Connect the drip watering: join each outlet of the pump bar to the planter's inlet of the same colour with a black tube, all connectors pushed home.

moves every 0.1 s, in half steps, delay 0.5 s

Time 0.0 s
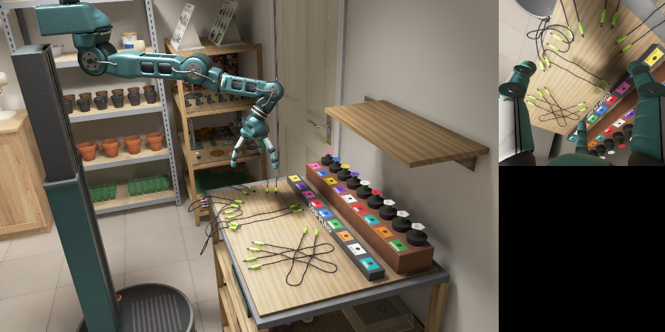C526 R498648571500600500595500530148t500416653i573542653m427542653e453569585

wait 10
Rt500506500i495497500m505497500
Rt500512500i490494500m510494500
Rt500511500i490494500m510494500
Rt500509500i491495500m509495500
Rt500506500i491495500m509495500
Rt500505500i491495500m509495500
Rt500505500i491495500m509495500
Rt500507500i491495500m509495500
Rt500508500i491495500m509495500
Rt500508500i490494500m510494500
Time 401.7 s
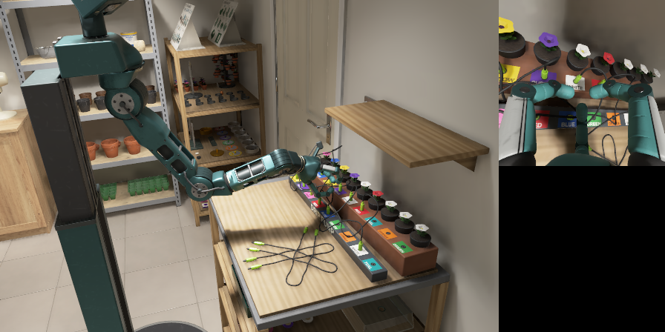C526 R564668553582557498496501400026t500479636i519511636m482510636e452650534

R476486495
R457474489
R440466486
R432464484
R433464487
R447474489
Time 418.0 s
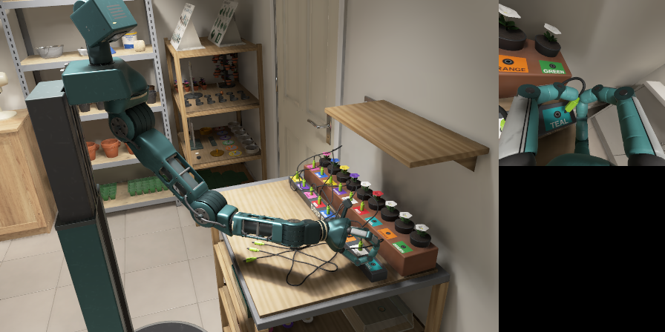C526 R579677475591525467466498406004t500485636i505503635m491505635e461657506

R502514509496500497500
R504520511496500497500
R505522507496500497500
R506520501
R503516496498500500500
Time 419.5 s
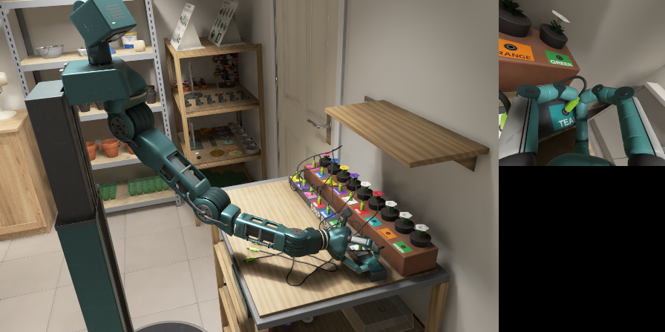C526 R580684477592521466466495406004t500485636i505503636m491505635e464654506

R493506505511500535500
R493508503514500540500
R494510501515500538500
R494512501509500528500
R495516503505500515500
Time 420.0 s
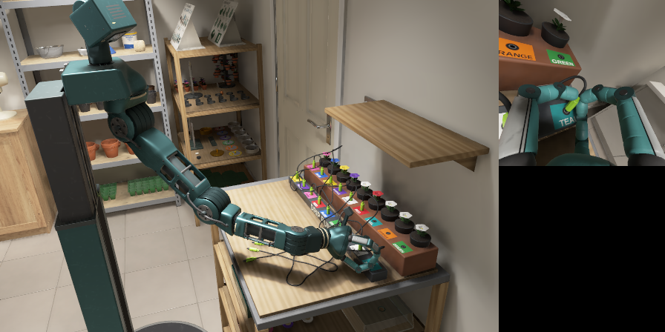C526 R580685477591527467467495406004t500485637i505503636m491505635e464654506

hold
R497514504501500504500
hold
hold
R497518504t500512492i487493489m513493490
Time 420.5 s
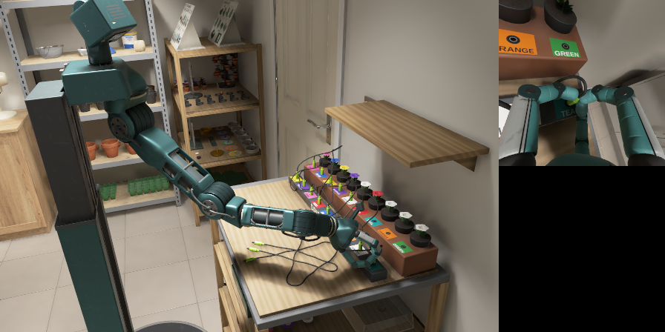C526 R579685477579554471469495405003t500485637i504502635m491505635e468649504

R495524503t500518487i481489480m519489482
R495534505t500519485i479488477m521488479
R495542505t500519486
R495548505t500518487i480488478m520488480
R495552505t500518488m520488481
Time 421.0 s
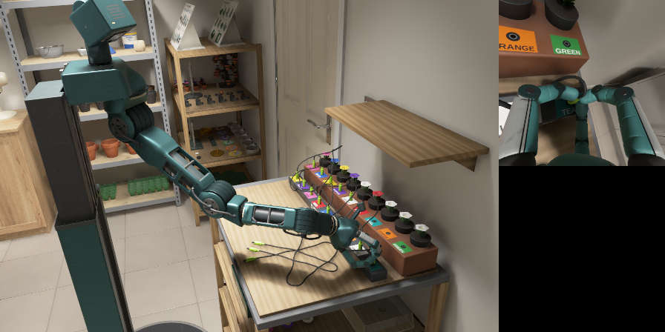C526 R579686477577557472469495405003t500485637i504502635m491505635e469648504

hold
hold
R495542503
R498532502
R502522500
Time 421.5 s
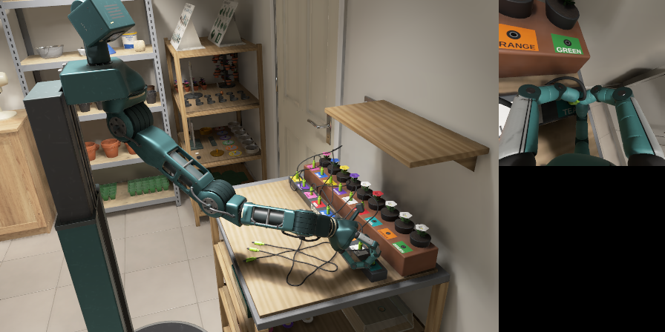C526 R579687477579555471469495405001t500487634i503502634m492505634e469648504

R502518500
R500526502
R497536504
R495544505
R493550505
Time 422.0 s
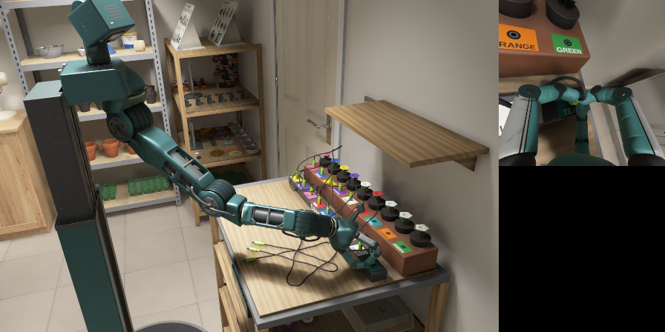C526 R579687478578556472469496405001t500487634i503502634m492505634e469647504

R493550505
hold
hold
R495538505
R495528503
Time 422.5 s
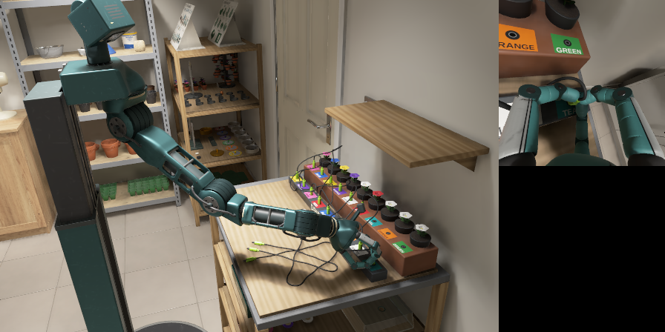C526 R579687477578556472469495405001t500487634i503502634m492505634e470647504

R498514502
R500500500
R500492498
R502486498
R502486498t500516489i482490481m519489483
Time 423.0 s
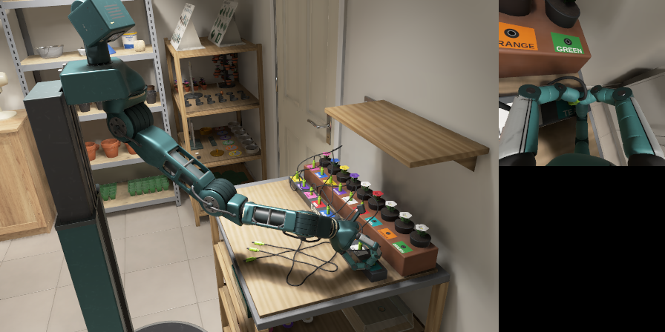C526 R579688477578556472469495405001t500487634i503502634m492505634e470647504

Rt500518487i480489478m521488480
R500488500
hold
Rt500517486i479488478m522487480
hold
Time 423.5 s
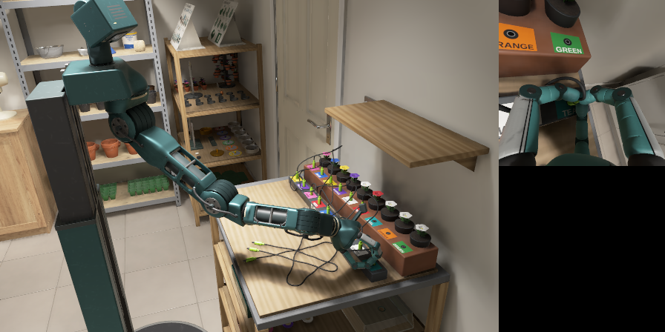C526 R579687477576558472469495405000t500487635i502501635m492505634e470647504

Rt500511491i487492486m515491487
Rt500499497i503502496m501499496
Rt500491501i515508501m491505501
Rt500489501i517510501m490506502
hold
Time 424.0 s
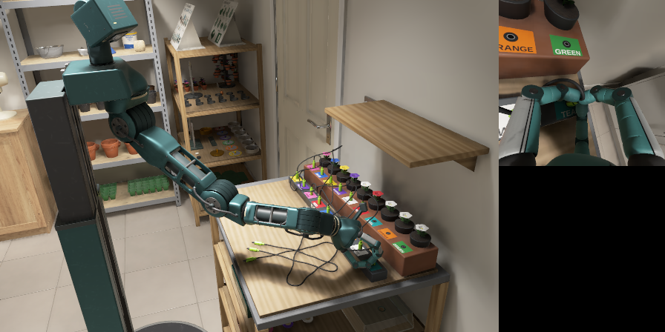C526 R580686477577558472469495405000t500489636i502501635m492505635e470647504

Rt500496500i506504501
hold
Rt500501499
R498502502t500501500
R496500501
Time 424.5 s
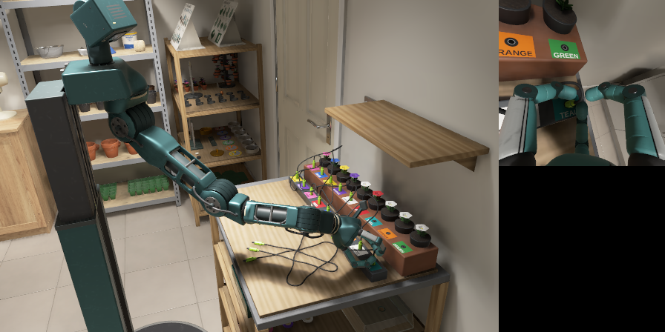C526 R580685477577557472469495405020t500480637i515509635m485509635e470647504

R491500504
R484498507
R473492511
R462486515
R454480517
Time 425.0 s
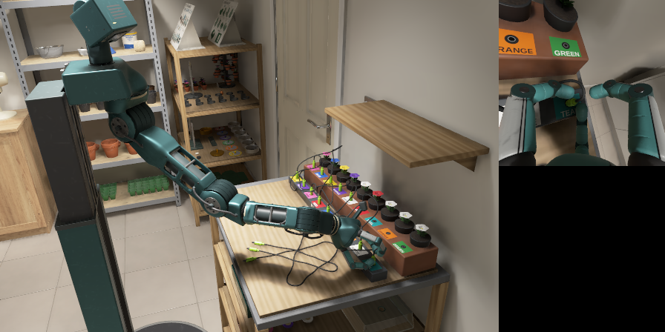C526 R579685477577557472469495405026t500479636i519511636m482510636e470647504

R452478517
R463482513
R478488508
R491494502
hold
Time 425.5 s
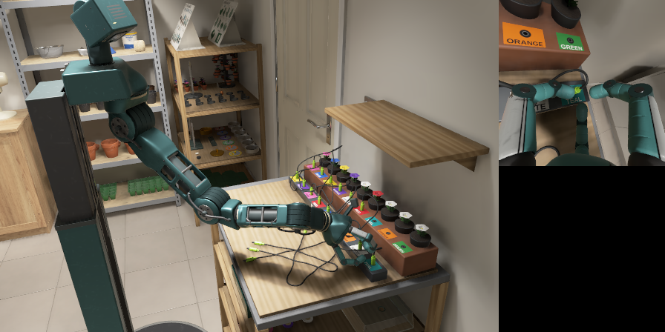C526 R572683480577558472469495405026t500479636i519511636m482510636e464654506

R500498500
hold
R498498500
R492494498
R484486497
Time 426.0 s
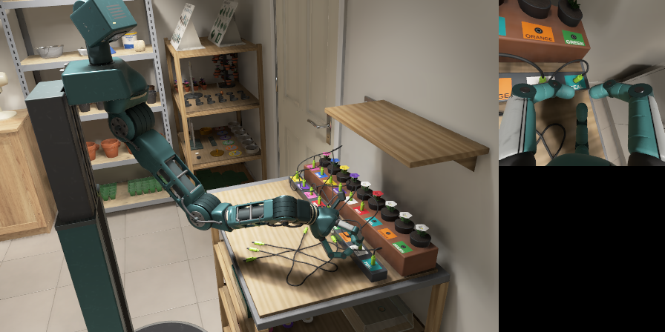C526 R565680482577558472469495405026t500479636i519511636m482510636e457661509

R471476500500498502500
R460470508499496504500
R450470525498490508500
R445474540498486512500
R439480551494484517500
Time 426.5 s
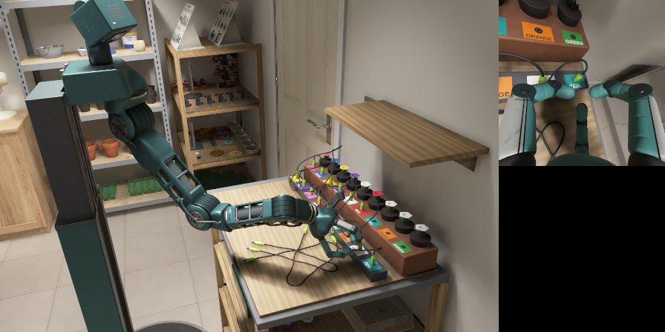C526 R564678482577557472469495405026t500479636i519511636m482510636e457661509

R434486554492482521500
R433490550492484521500
R436492542492486519500
R451494529493490515500
R468498516494494509500
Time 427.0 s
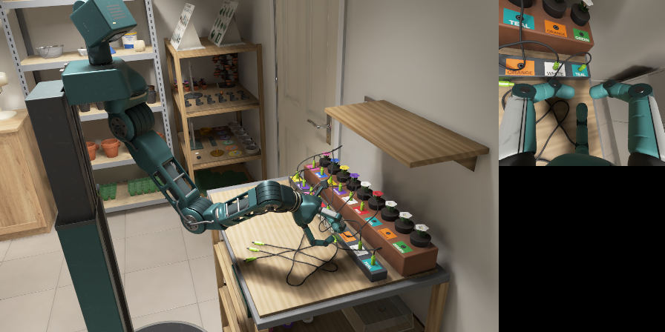C526 R551671488575562477477492403026t500479636i519511636m482510636e452664510

R486500507497498505500
R495500503
hold
hold
R504500499495494497500
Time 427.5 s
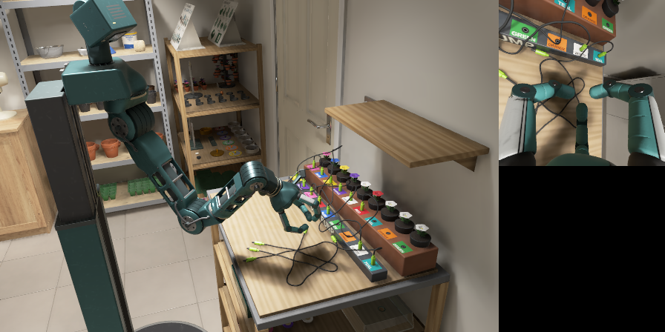C526 R535669499567572480491482402026t500479636i519511636m482510636e449667513

R507500497487488493500
R509504496476478489500
R513506497466468487500
R515506497460462486500
R515504499457458483500
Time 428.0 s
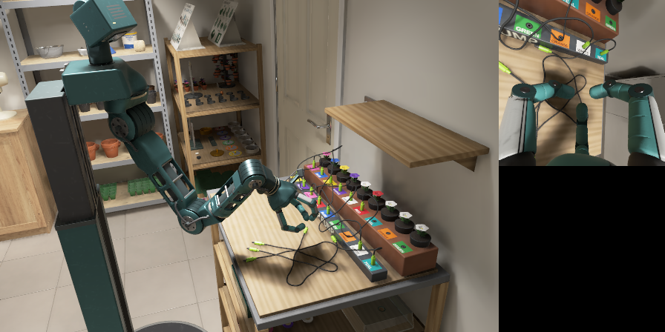C526 R534669499566572480492480402026t500479636i519511636m482510636e449667513

R514504501456458485500
R514504501456458485500
R512504500456458487500
R510506500455458489500
R512504500455458491500
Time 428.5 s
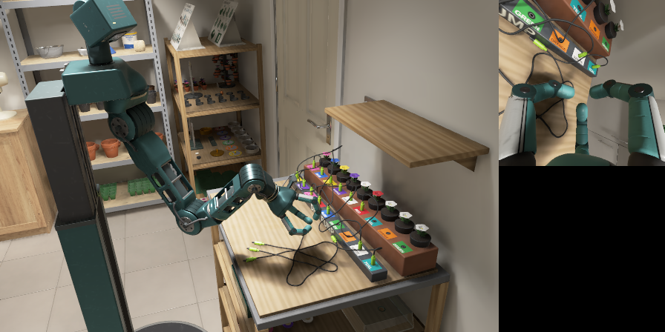C526 R538670499579558481514453413026t500479636i519511636m482510636e447669514

R512504500455456491500
R512504502456456493500
R510506502456456495500
R510506502456456495500
R508506502456456497500
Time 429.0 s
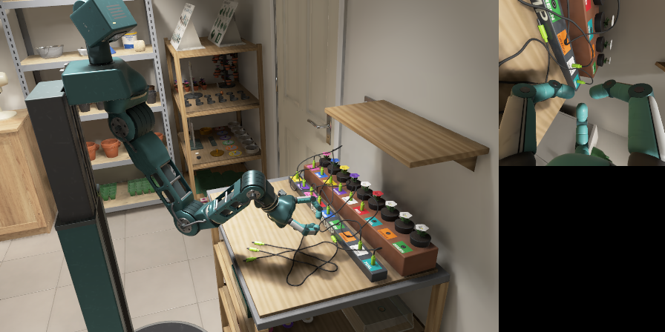C526 R541671499591542495534420450026t500479636i519511636m482510636e445670515

R508506502457456500500
R507508504457456500500
R507508504457454501500
R505510503458454504500
R508510502458454504500
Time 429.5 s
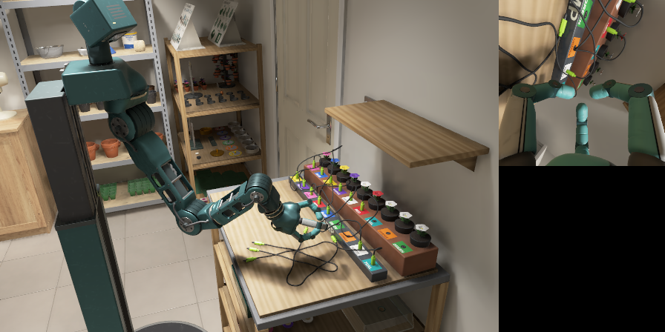C526 R544672500591539517539408503026t500479636i519511636m482510636e448668514

R505512503458454506500
R505510503460452508500
R505512503462452509500
R507512504462452509500
R507512504461452510500
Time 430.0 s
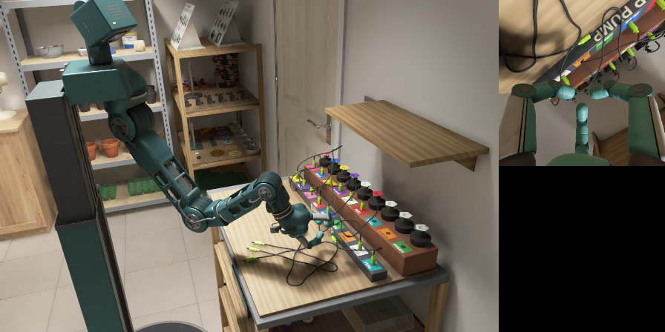C526 R546675501578551536528420553026t500479636i519511636m482510636e453665512

R507512504461452510500
R509514504463452511500
R511514504463452511500
R513514507463452511500
R513514507463452513500
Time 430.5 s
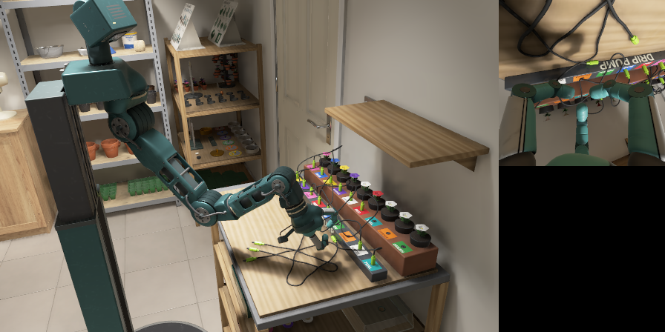C526 R547679502555571544500447585026t500479636i519511636m482510636e460660512

R513512507463452513500
R515512507465452513500
R517512507465452513500
R519512508467454514500
R517510507469458512500
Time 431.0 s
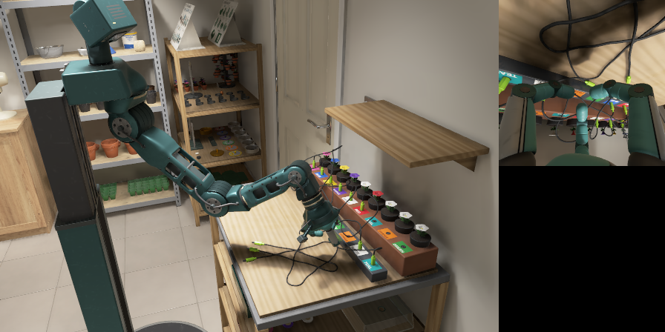C526 R549683503527590534463477590026t500479636i519511636m482510636e468653514

R513506505476468507500
R507504504485478505500
R504500501493490503500
hold
hold
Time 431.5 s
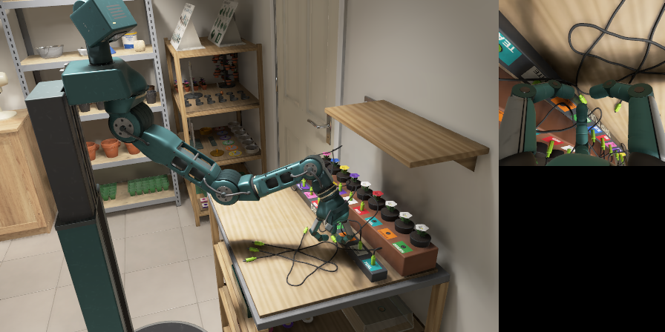C526 R553687504504599510428496569026t500479636i519511636m482510636e475647520

hold
R496510497500502500500
R495522495500504500500
R494536489500508500500
R493544484500510500500
R493546486500510500500
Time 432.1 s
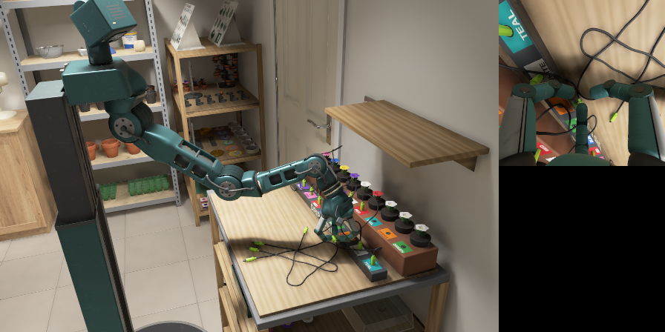C526 R555687504500600500419500559026t500479636i519511636m482510636e477645523

R494540491
R495530495500504500500
R496522499
R500514500
R500508500
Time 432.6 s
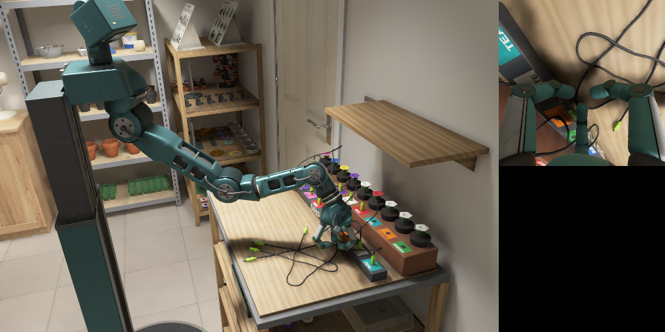C526 R554693502500600500422500562026t500479636i519511636m482510636e475647522

R500506500
Ri500500501
R500506500500500500500m499501501
Rt500499501
hold
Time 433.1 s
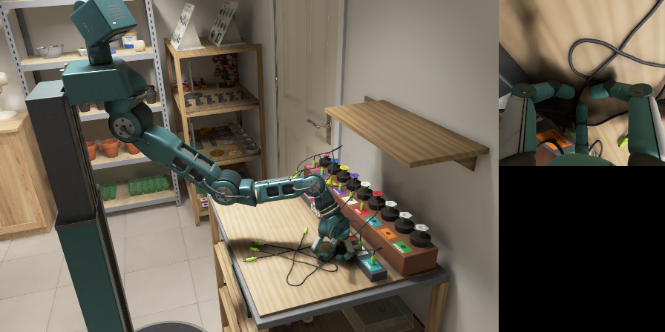C526 R552702500500600500425500566025t500479636i519511636m482510636e474648522

Rt500502501i498499501m502499501
Rt500504501i496498501m504498501
Rt500505500m504498500
Rt500505500i495497500m505497500
Rt500504500i495497500m505497500
Rt500504500
Rt500504500i496497500m505497500
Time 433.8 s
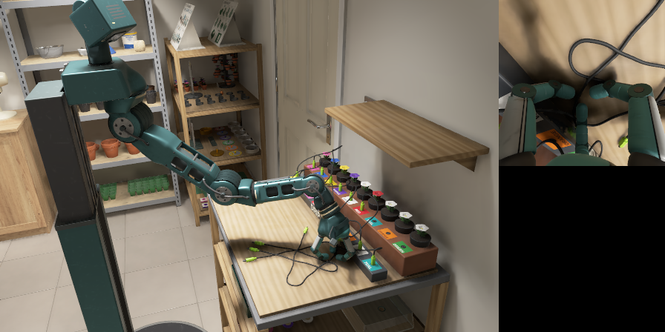C526 R552702500501600500425500566025t500479636i519511636m482510636e474648522

Rt500504500i496497500
Rt500504500i496497500m505497500
Rt500505500i496497500m505497500
Rt500505500i495497500
Rt500506499m505497499
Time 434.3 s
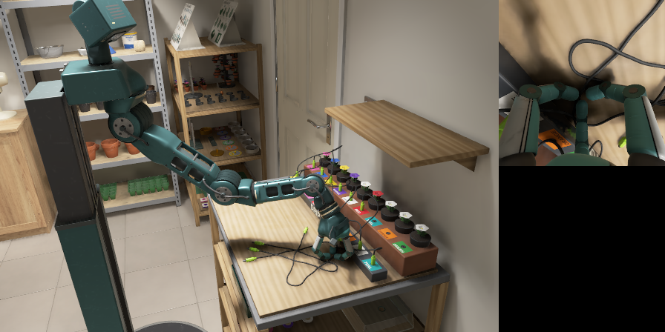C526 R552702500501600500425500566012t500486637i513508637m488507637e474648522

Rt500501499i498499499m506496499
Rt500503497i496498497m504498497
Rt500506496i493496495m507496495
Rt500508494i490494492m510494492
Rt500509494i489493492m511494492
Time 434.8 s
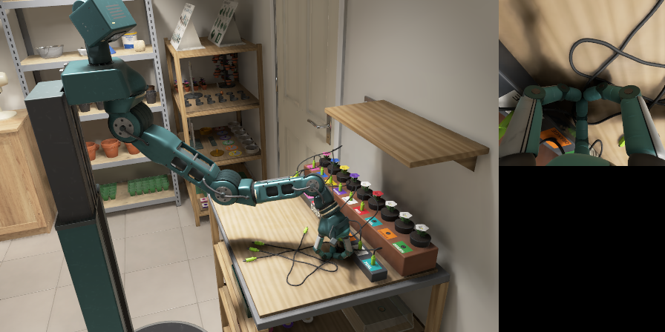C526 R552702501501600500425501566005t500490638i510506638m490505638e474648522

hold
hold
hold
R501506496
R500504490
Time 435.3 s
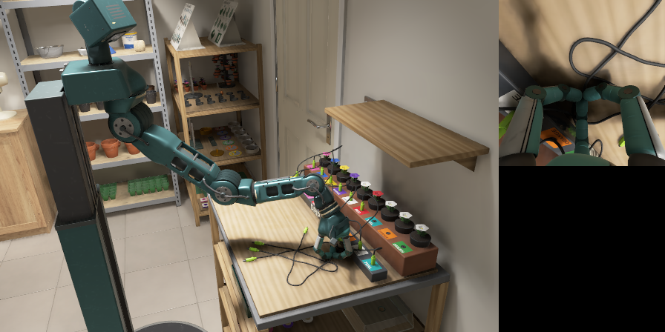C526 R552702501501600500425500566003t500491637i510506637m491505637e474648522

R502500482
R501496474500502500500
R502494468500504500500
R501494464500506500500
R497494463500510500500
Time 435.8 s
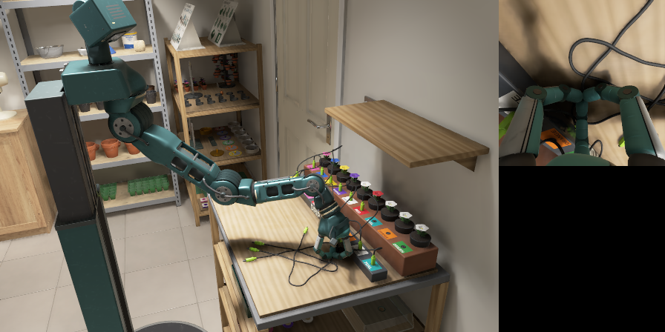C526 R552702500501600500425500566002t500492637i509505637m492505637e474648522

R493496464500516500500
R484496468500522500500
R475496472500528502500
R470494476500532500500
R472492478500530500500
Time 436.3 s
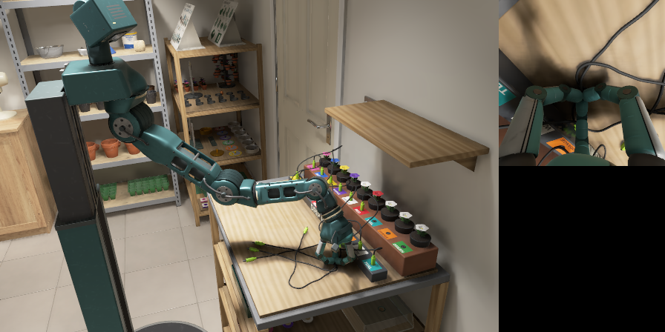C526 R553701492500600500427500569002t500492637i509505637m492505637e475646518

R477496485500524500500
R486496491498516500500
hold
R500500500500502502500
R500500500
